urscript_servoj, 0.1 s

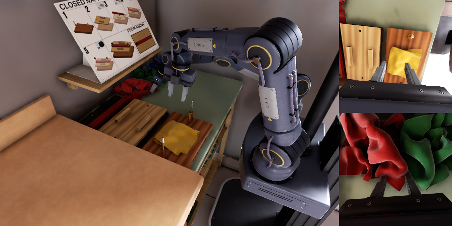R joints -33 76 -64 61 53 44 -23, 718 -141 16, 44 0 -90, 4 -100 2, 46. L joints -20 21 1 93 -20 69 -62, 461 120 196, 9 -5 -99, -100 -1 -9, 45. Torso joints 438. Base. Camera 161 797 680, 35 -71 -61, -89 -45 1
servoj([-0.5683, 1.3195, -1.1158, 1.0569, 0.9318, 0.7713, -0.4062]) # right
rq_move(149) # right
servoj([-0.3509, 0.3580, 0.0250, 1.6240, -0.3509, 1.2003, -1.0748]) # left
rq_move(150) # left
set_torso([0.438])
set_base([0.000, 0.000, 0.0000])

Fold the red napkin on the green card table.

servoj([-0.5660, 1.3191, -1.1121, 1.0587, 0.9332, 0.7669, -0.4107]) # right
rq_move(165) # right
